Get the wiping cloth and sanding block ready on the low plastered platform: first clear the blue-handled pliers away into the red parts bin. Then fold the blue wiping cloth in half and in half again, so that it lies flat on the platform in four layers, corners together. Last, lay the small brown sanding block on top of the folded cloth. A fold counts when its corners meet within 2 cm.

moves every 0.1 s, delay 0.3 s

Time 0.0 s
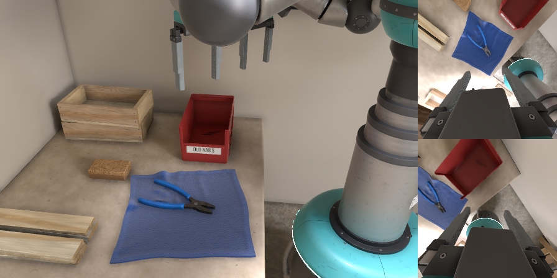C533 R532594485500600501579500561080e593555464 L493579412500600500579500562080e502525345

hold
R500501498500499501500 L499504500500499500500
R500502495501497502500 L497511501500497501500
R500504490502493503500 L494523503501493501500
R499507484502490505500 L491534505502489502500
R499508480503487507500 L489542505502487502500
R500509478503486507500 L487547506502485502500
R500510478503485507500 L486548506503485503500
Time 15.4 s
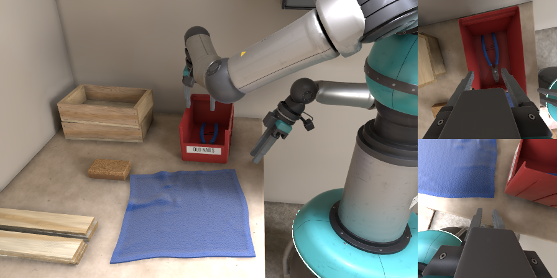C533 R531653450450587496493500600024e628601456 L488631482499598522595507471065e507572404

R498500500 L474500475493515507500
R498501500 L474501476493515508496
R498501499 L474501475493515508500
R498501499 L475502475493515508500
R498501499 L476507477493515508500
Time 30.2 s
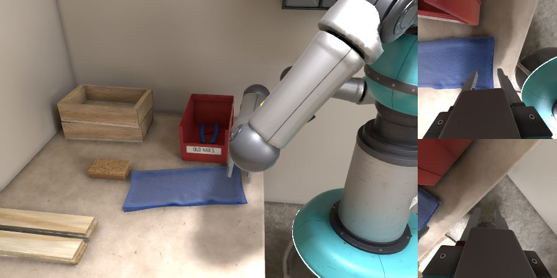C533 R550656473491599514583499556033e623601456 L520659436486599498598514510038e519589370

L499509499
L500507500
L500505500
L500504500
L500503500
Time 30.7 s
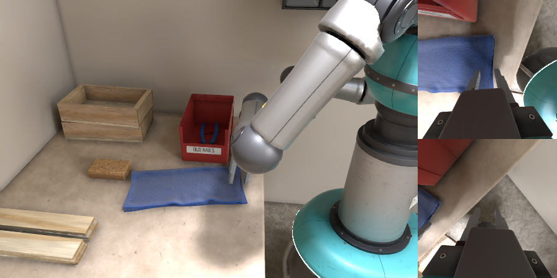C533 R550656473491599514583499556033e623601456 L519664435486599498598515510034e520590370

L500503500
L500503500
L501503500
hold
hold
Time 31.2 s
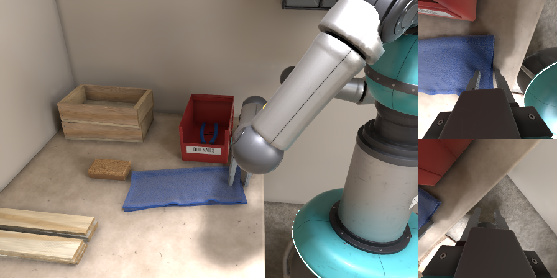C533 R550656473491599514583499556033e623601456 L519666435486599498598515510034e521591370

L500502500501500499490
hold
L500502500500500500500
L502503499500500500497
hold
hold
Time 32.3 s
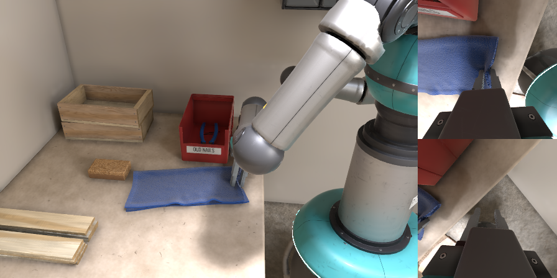C533 R550656473491599514583499556033e623601456 L519666435485599499598515511013e521591370

L504503499500501499494
hold
hold
hold
hold
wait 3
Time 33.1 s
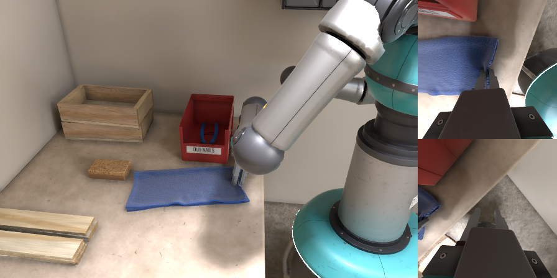C533 R550656473491599514583499556033e623601456 L519666435485599499598515510008e521591370

hold
hold
hold
hold
L503503499
hold
hold
hold
hold
hold
hold
hold
hold
L502504499
hold
L503503499
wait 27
L501498500500500498500
L502494499500500495500
L500485499500500493500
L497474499500500492500
L494463499501500491500
L492458499501500490500
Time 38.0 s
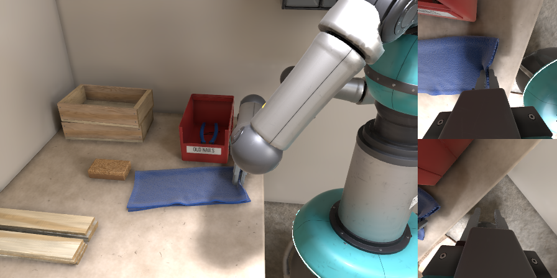C533 R550656473491599514583499556033e623601456 L519663435491600499599510510007e519589369

L491455499500500490500
L490457499500500489500
L485463498500501488500
L480473498499501487500
L473485498498501485500
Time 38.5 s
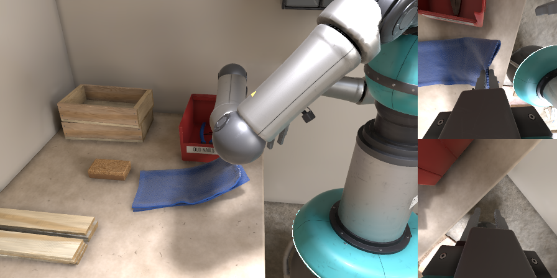C533 R550656473491599514583500556033e623601456 L514640435509600501599491511007e510580366

L468495497497501483500
L467500497497501483500
L468501498497501485500
L476502498498501489500
L485502498499501493500
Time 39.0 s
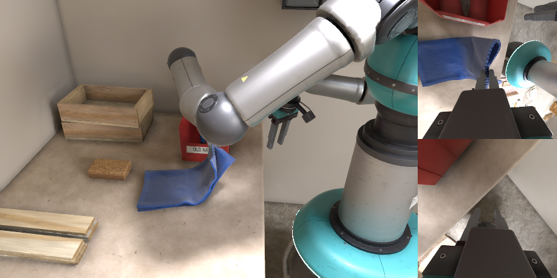C533 R550656473491599514583500556033e623601456 L498633433540591496591460510007e504575373

L493501498
hold
hold
hold
hold
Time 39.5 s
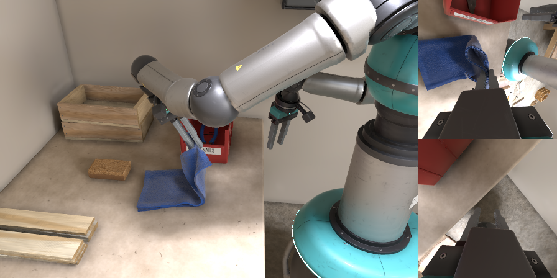C533 R550656473491599514583499556033e623601456 L492633432549587494587452509007e502573381

hold
hold
hold
hold
L499500500
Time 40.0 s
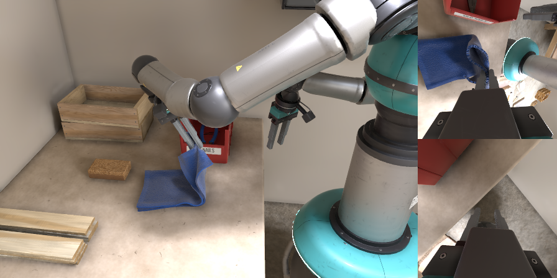C533 R550656473491599514583499556033e623601456 L492633432548587494587452510007e502573381

hold
hold
hold
hold
hold
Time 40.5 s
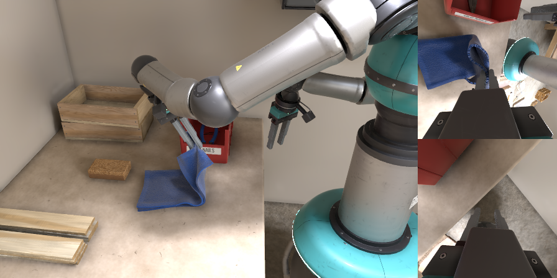C533 R550656473491599514583499556033e623601456 L492633432548587494587452510007e502573381

hold
hold
hold
hold
hold
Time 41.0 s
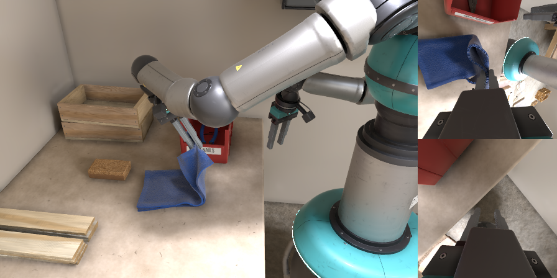C533 R550656473491599514583499556033e623601456 L492633432548587494587452510007e502573381

hold
hold
hold
hold
hold
hold
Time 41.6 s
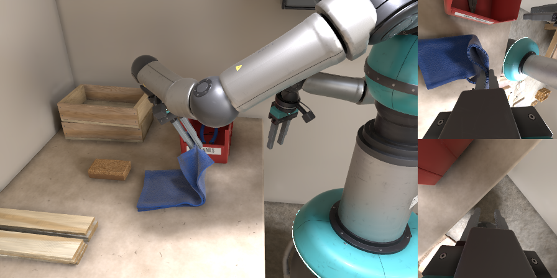C533 R550656473491599514583499556033e623601456 L492633432548587494587452510007e502573381

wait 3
L496503500500500501500
L491507500501500503500
L485512499502501507500
L478516499503501510500
L474520499503500512500
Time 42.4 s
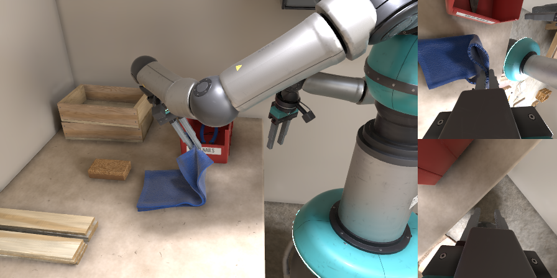C533 R550656473491599514583499556033e623601456 L490634432546588495588454509007e502573381

L472521499503501513500
L472521499503501513500
L473521499503500513500
L476520499502500512500
L478518500501500510500
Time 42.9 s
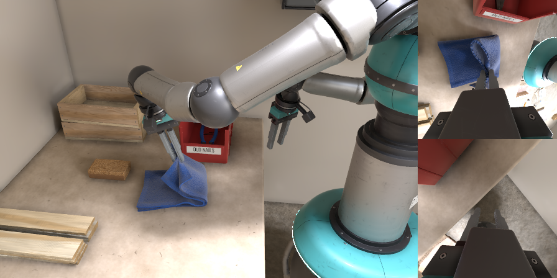C533 R550656473491599514583499556033e623601456 L476645431526597499596474506007e503573380

L480517500500500509500
L481516500500500508500
L483515500500500507500
L484513500500500507500
L488510500500500505500
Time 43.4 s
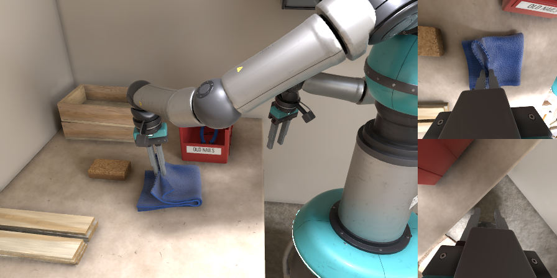C533 R550656473491599514583499556033e623601456 L464655431508600500600492505007e504575383

L492506500500500503500
L496503500500500502500
hold
hold
hold
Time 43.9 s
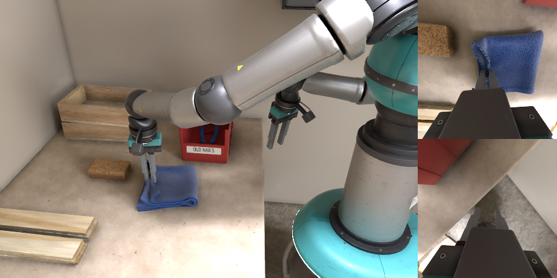C533 R550656473491599514583499556033e623601456 L459660430501600500600499505007e504575387

L499500498
L498500498
L497500497
L497500498500500500529
hold
hold
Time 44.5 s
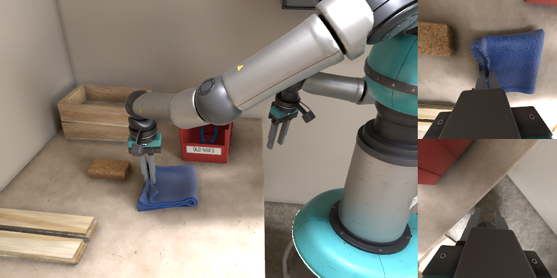C533 R550656473491599514583499556033e623601456 L458660430500600500600500505007e504575387

hold
hold
hold
hold
L498499499500500501500
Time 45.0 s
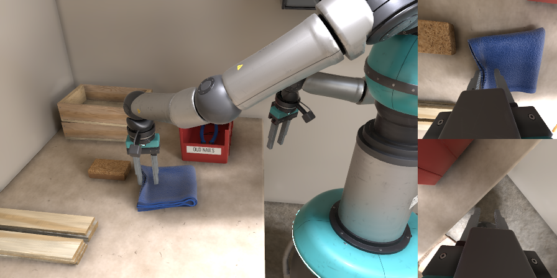C533 R550656473491599514583499556033e623601456 L458660429500600500600500505036e504575387

L495497499500500503500
L490495499500500505500
L487494499500499506500
L486491500500498507500
L487488499500497507520
L491481499502493505500
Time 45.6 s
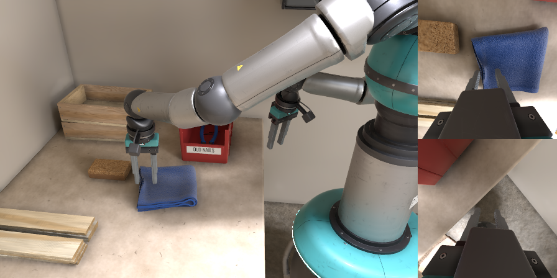C533 R550656473491599514583499556033e623601456 L455658429495600500600505505036e504574385

L496476499503490503537
L500474500504488502500
L502475500504488501526
L502481500503491500500
L501488500502494500500
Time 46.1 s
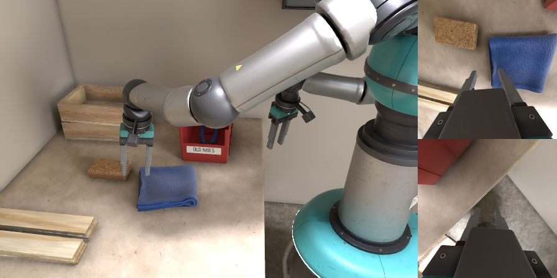C533 R550656473491599514583499556033e623601456 L450649429485599501597514518059e502572377

L500494500
L500498500
hold
hold
L499501502501498501500
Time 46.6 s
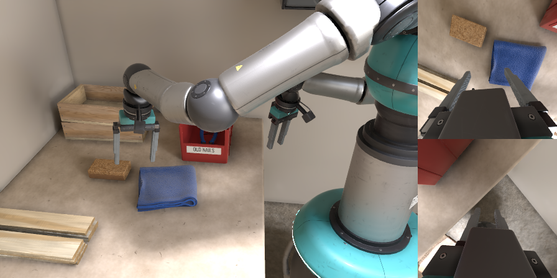C533 R550656473491599514583499556033e623601456 L450641429484599504594514530080e501571374

L498502504503495502500
L498504507505492503500
L496505509507490504500
L495506511508488505500
L495506512509486505500
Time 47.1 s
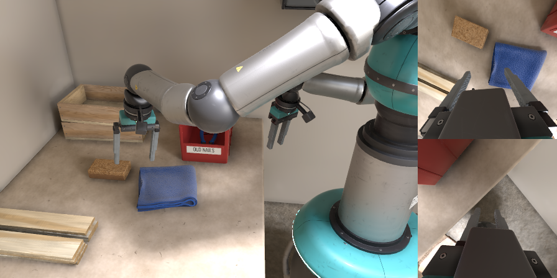C533 R550656473491599514583499556033e623601456 L450642430481598507591516538080e502572373

L495506512509486506500
L495506511509486506500
L495506510509486506500
L496506509509486506500
L496505508509486506500
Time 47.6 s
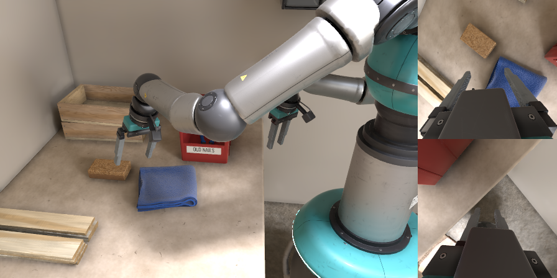C533 R550656473491599514583499556033e623601456 L447645437468593516577516562080e505577373

L497505507509487505500
L497506506509487505500e507508501
L497506506509486506500
L497506506509485506500
L497506507509486506500
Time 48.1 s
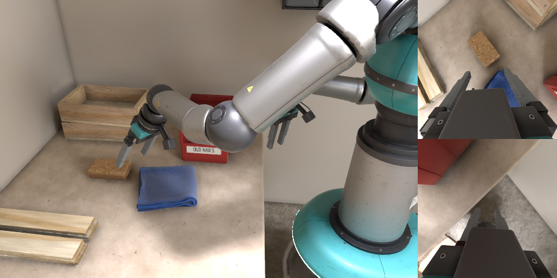C533 R550656473491599514583499556033e623601456 L445649441453586521556511582080e510582374

L496505507509486506500
L496505506508486505500
L496505505508487505500
L497504505508488505500
L498504504505491504500
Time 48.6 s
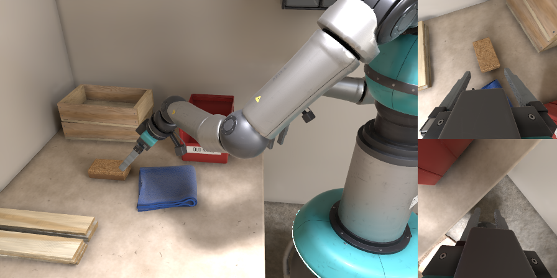C533 R550656473491599514583499556033e623601456 L443652445439577519531501595080e517588379

L499502503503494503500
hold
L500501500
L499500500500500500500
L500500500
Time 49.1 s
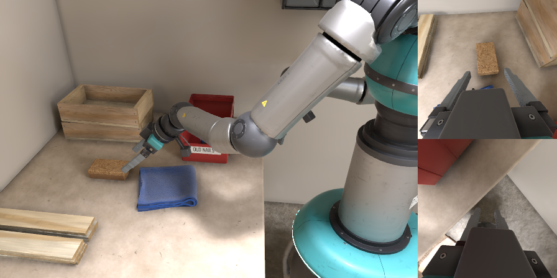C533 R550656473491599514583499556033e623601456 L443653447431571517518494598080e521591384

hold
L499502500
L496504501
L494507501
L492510501
L489512502501499500500
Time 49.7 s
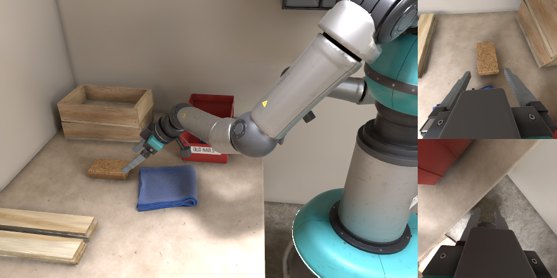C533 R550656473491599514583499556033e623601456 L442654447431571517518494598080e521591385

L488513503
L489512503
L490511503
L493508501
L495504501
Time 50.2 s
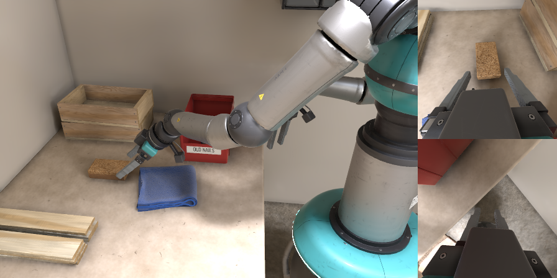C533 R550656473491599514583499556033e623601456 L437660448431571517517493598080e519588394

L498502501
hold
hold
L500500499500500500460
L500500499500500500460
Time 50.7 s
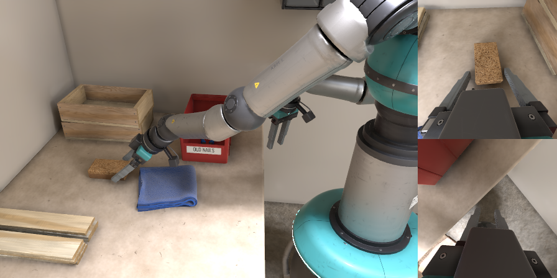C533 R550656473491599514583499556033e623601456 L434663449431571517517493598080e518586399

L500500499500500500460
L500500500500500500460
L500500500500500500460
L500500500500500500490
L500500500500500500490
L500500500500500500490
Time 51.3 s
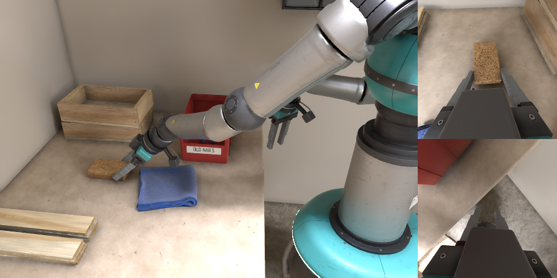C533 R550656473491599514583499556033e623601456 L434663449431571517517493598062e518586399

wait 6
L500496500
L502491499499500500500
L507485496
L514481494499499500500
L524482490500498500500
L533486486500497500500e513512463
L541490483500496500500e517512464
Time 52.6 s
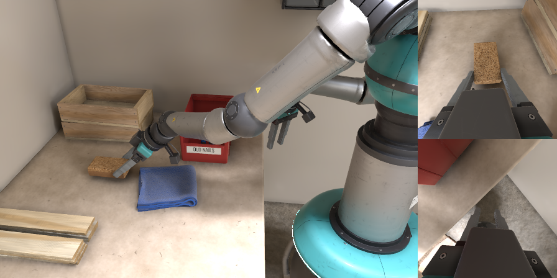C533 R550656473491599514583499556033e623601456 L436658447431571516517494598062e519589390

L545493482500496500500e521512468
L545495481500495501500e523511472
R500500500 L542497482500495501500
L537502485500495500500
L532506487500495500500
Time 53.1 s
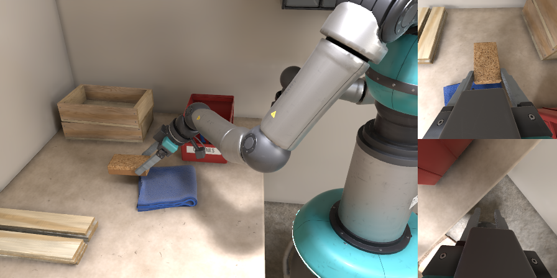C533 R550656473491599514583499556033e623601456 L459652438430571510509494599062e529596371

L525509489500495500500
L521510491500495500500
L515508494500496500500
L510506496
L504503498
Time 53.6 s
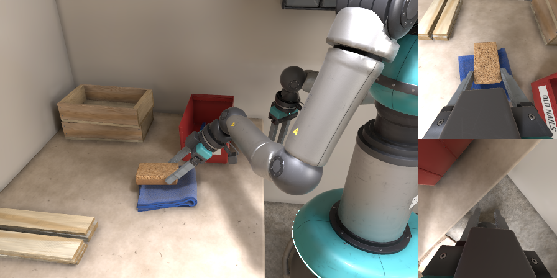C533 R550656473491599514583499556033e623601456 L475654431430571505501494600062e540599365

hold
hold
hold
L500502500
L500504500
L500505500
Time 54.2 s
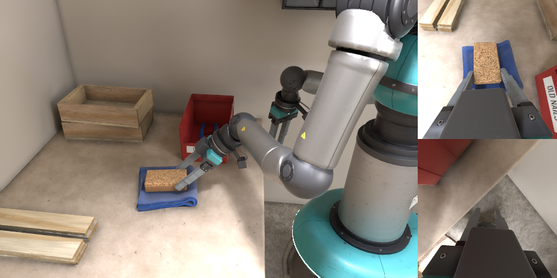C533 R550656473491599514583499556033e623601456 L478656430429571503498494600062e542600365

L500505500
L500505500
L500500500
hold
hold
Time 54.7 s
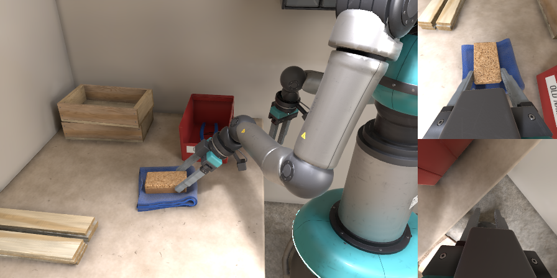C533 R550656473491599514583499556033e623601456 L478658430429571503498494600062e543600366

hold
hold
hold
L500500500500500500518
hold
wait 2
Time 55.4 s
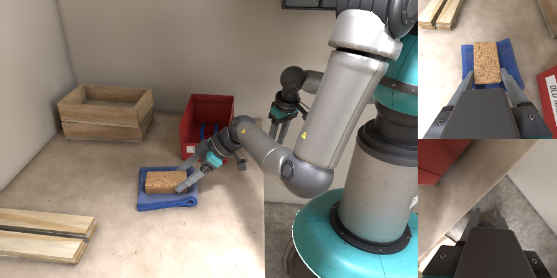C533 R550656473491599514583499556033e623601456 L478658430429571503498494600070e543600365

hold
hold
L502497500
L504492500
L507486499
L509481498500500499500
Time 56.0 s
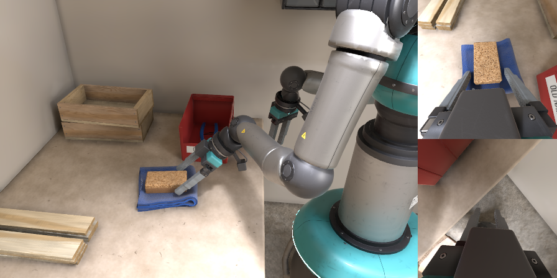C533 R550656473491599514583499556033e623601456 L479658430429571503498494600080e543600365

L509475496499500497500
L509469493498501494500
L508465489498503490500
L505463485497503488500e483491488
L504464484497503487500
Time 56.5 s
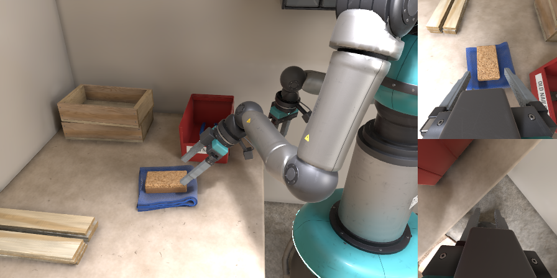C533 R550656473491599514583499556033e623601456 L483645428433574502498495600080e543599361

L504467486497503488500
L503476490497503491500
L501485493498502494500
L500493496
hold
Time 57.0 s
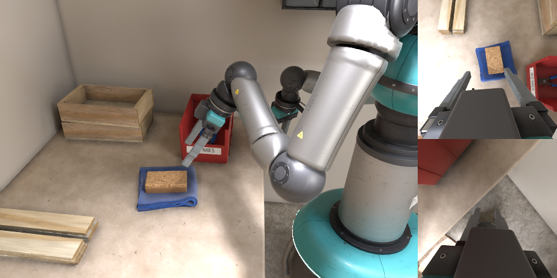C533 R550656473491599514583499556033e623601456 L485627420451587502504500600080e535595357

hold
hold
hold
hold
hold
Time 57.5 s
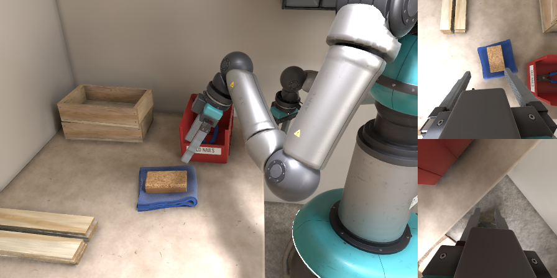C533 R550656473491599514583499556033e623601456 L485626419453588502504500600080e534595357

hold
hold
hold
hold
